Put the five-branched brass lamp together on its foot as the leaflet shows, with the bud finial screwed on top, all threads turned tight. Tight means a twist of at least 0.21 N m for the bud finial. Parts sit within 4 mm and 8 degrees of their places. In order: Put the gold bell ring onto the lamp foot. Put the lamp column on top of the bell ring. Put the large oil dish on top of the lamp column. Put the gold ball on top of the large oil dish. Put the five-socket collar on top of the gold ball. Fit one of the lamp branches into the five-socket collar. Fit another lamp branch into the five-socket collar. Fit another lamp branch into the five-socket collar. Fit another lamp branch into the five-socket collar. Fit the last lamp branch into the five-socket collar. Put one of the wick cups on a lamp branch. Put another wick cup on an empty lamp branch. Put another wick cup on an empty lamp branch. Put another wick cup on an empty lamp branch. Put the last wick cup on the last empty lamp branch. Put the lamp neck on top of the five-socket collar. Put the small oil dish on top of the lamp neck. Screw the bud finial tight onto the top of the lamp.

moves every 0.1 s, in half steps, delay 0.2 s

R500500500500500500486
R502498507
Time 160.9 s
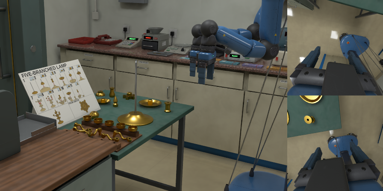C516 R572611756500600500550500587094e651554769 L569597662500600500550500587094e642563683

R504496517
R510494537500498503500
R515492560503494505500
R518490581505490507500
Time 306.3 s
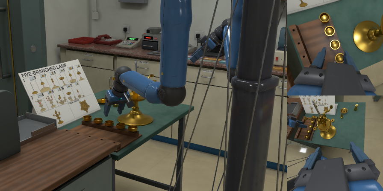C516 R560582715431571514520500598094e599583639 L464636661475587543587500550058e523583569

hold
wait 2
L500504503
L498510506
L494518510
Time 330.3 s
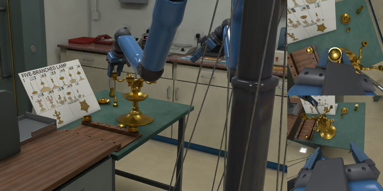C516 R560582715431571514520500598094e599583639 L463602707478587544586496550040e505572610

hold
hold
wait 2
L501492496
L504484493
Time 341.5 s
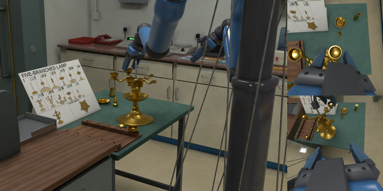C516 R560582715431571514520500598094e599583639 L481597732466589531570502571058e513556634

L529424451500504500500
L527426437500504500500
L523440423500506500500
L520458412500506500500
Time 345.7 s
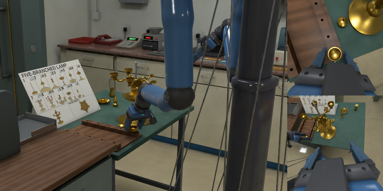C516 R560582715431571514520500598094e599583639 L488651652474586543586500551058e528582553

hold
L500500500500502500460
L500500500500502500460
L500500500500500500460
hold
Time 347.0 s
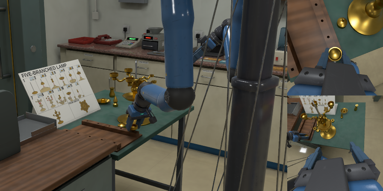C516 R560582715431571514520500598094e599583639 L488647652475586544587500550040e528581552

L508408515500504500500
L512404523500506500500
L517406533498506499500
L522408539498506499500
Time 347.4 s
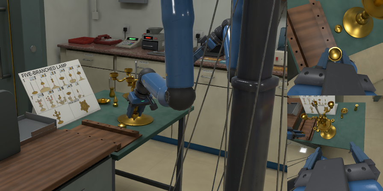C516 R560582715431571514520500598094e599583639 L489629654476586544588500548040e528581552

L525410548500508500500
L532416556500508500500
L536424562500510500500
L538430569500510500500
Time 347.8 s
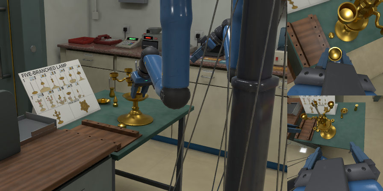C516 R560582715431571514520500598094e599583639 L494610663479587545590500543040e523583564

L542440575500512500500
L546454579501514498500
L546470579501514498500
L543486573500512500500
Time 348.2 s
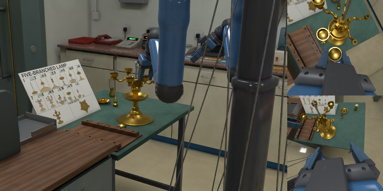C516 R560582715431571514520500598094e599583639 L503595679482587547594500535040e521582583

L535500558500510500500
L523512538501508498500
L512514520
L506510508500502500500
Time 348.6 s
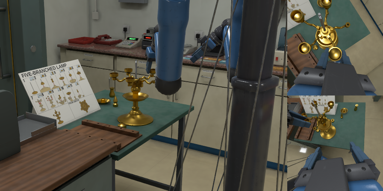C516 R560582715431571514520500598094e599583639 L511593693486587548596500527040e521580594

L502504501500502500500
hold
L500500500
hold
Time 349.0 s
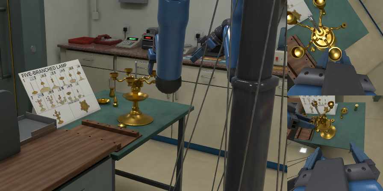C516 R560582715431571514520500598094e599583639 L512596695488587548597499526040e521580595

hold
hold
L500500497502500504500
L500504497504500508500
L501506498504500508500
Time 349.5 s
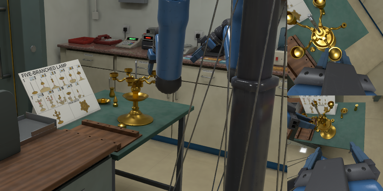C516 R560582715431571514520500598094e599583639 L512596695487586549597500526040e522580594

L501506498504500508500
L501508498504500508500
L501508498
L500508500
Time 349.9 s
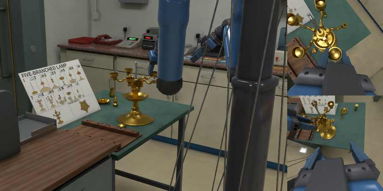C516 R560582715431571514520500598094e599583639 L513597695481584551596506526040e522581592

L498508499
L498508499
L500508500
L500510500
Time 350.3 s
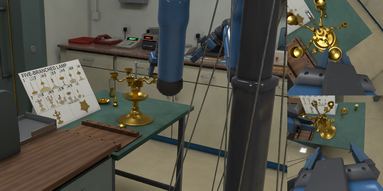C516 R560582715431571514520500598094e599583639 L513599695481584551596506526040e522581591

L500510500
L500508500
L500504500
L500502500
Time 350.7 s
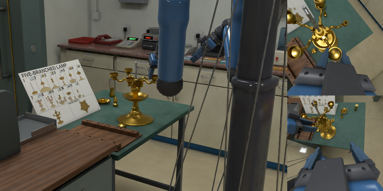C516 R560582715431571514520500598094e599583639 L513602695481584551596506526040e522581590

hold
hold
L498500499500500500518
hold
L500500500
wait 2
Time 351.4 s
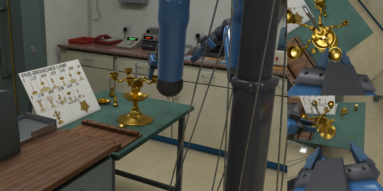C516 R560582715431571514520500598094e599583639 L512602695481584551596506526041e522581590

hold
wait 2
L501494496
R498500499500500500464 L502486491
R491506495498502499500 L506474484
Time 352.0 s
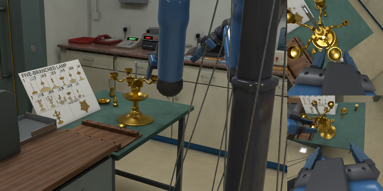C516 R560582715431571514520500598094e599583639 L512602695481584551596506526058e522581590

R483512489496504499500 L507464477
R468522478491506498500 L502462473500498500500
R453534468485510496500 L493466471503496500536
R443538459480516493500 L471472463506494500500
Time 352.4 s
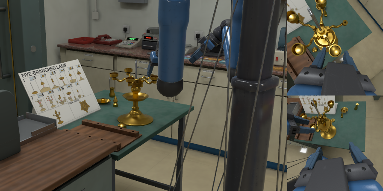C516 R557584713432572514522502597074e600583636 L514596691481584551596506526058e523581588

R439538454477520491500 L449478452507490501500
R441536452476520488500 L430480443508488499500
R444534452476522488500 L418482439508488499500
R445532453478524486500 L413484439509488502500
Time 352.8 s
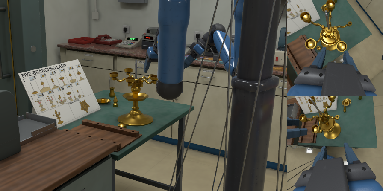C516 R545592704438578510535515593058e605582630 L506590681478581554595505532062e521583579

R448530453482522484500 L413488439509488502500
R448530453483522483500 L410488439509488502500
R448530453486524483500 L410488439509490502500
R445530453490526481500 L410490439509490502500
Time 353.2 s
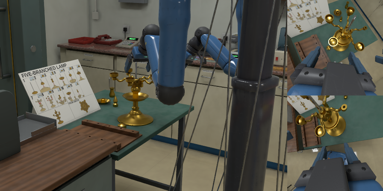C516 R533599694449586508552524582058e609582634 L487587668473577557592502540094e523583568

R444530452493526481500 L410490439507490504500
R442530451496524480500 L411488438506490502500
R441532452501524480500 L413488439506490502500
R437536454509524484500 L422490444504492501500
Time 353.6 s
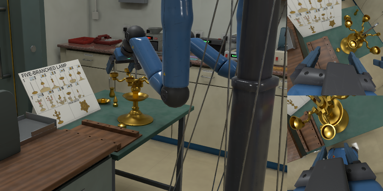C516 R520606683465593510570519568058e604583642 L467584654468573560589501546094e526583564

R435540456513522488500 L434490452504494501500
R433542459516520490500 L452492467
R430546462521516494500 L473494480
R428552470524510502500 L488498490499498502500
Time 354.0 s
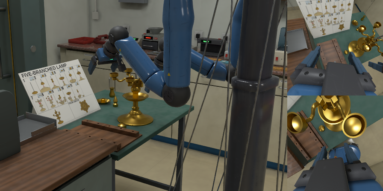C516 R506615673479595523583505555058e592583646 L451582642465571561586499551094e526583567

R430560480525506508500
R434568494522502511500
R437574507520500514500
R449572520512498513500
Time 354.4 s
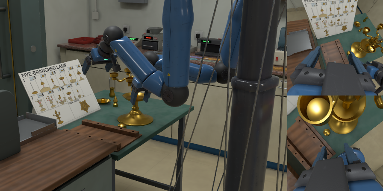C516 R491627667480589541587497549058e581581644 L448581640464571561586500551094e526583567

R462564526509496511500
R476546525505496507500
R490528518502498504500
R497512510
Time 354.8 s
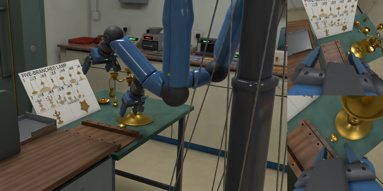C516 R480642671473582550587498550058e575580644 L448581641463571560586500552094e526583567

hold
hold
hold
hold
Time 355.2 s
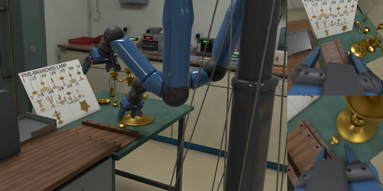C516 R479645673472582550587500550058e574580645 L449581641463571560586500551094e526583567

R499502504
R495508509
R490516515
R488526521
R486532525
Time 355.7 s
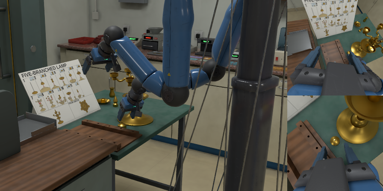C516 R478647675472582550587500550058e573579645 L449581641463571560586500552094e526583567

R486536525
R488536524
R489530519
R492520512
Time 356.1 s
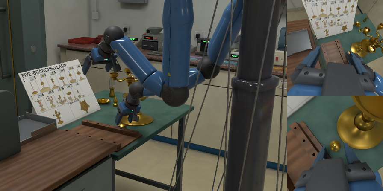C516 R475655680472582550587499550058e566577647 L449581641463571560586500552094e526583567

R496514507
hold
hold
hold
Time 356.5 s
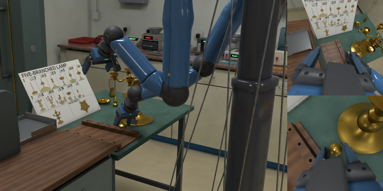C516 R474658682472582550587500550058e563576648 L449581641463571560586500552094e526583567

R500500500499500502460
R500500500499500502460
R500500500500500500460
hold
R500498500500500500460
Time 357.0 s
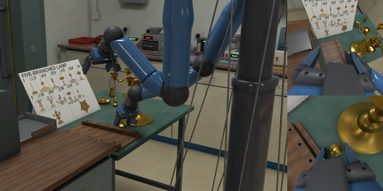C516 R474658682471582549587501550055e563576648 L449581641463571560586500551094e526583567

R503500500500500500490
R500496500500500500490
R500490500500500500490
R500480500
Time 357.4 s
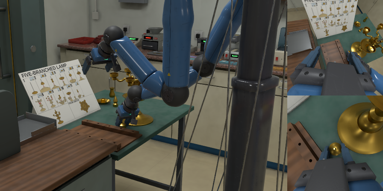C516 R474658682471582549587500550039e563576648 L449581641463571560586500551094e526583567

R500470500
R503466497
R509470489
R521474478
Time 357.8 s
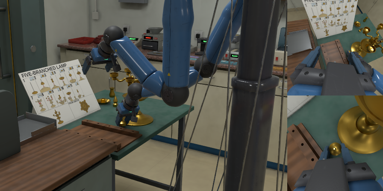C516 R474653682471582549587501550039e566577647 L449581641464571560586500551094e526583567

R534474466
R544474454
R548474449
R541480458
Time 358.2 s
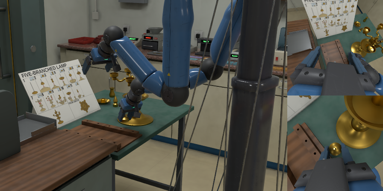C516 R480647676471582549586501550039e576580645 L448581641464571560586500551094e526583567

R529486472
R516492485
hold
hold
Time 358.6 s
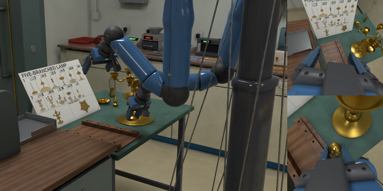C516 R488643668471582549586500550039e584582644 L449581641463571560586500551094e526583567

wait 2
R500498500
hold
R498498499
hold
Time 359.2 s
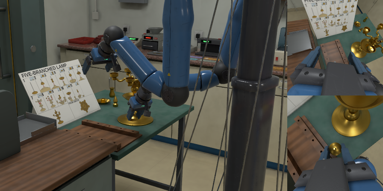C516 R488643668471582549587500550039e584582644 L449581641463571560586500551094e526583567

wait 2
B500499501
B500497502
B499493505
B498489508
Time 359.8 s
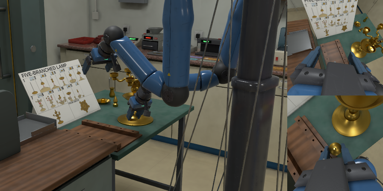C516 R488643668471582549586500550039e584582644 L449581640463571560586500552094e526583568

B498484510
B498481512
B497477515
B497474518
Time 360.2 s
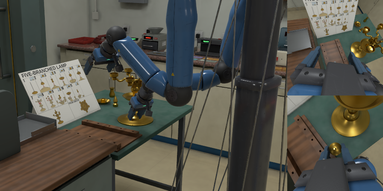C516 R490643669470582549585500552039e587582648 L452581640462571560584500554094e532583570

B497470520
B496467522
B495464524
B495461526
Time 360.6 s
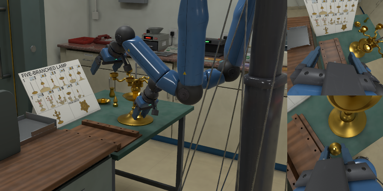C516 R496643671467582547582500557039e594582657 L459581641459571557581500558094e544583576

B496458528
B495455531
B495452532
B495449533
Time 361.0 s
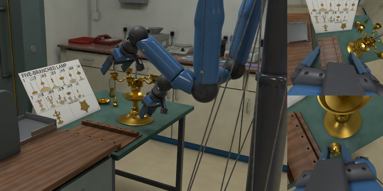C516 R503643676463582544577500564039e603582670 L469581642454571554576500565094e560583584

B495447535
B494446537
B494444538
B494442539
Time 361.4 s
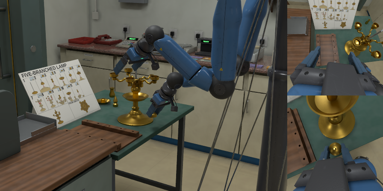C516 R513643682459582540570500572039e613582687 L482581645449571548569500573094e579583598

B494441539
B494440540
B494438541
B494438542
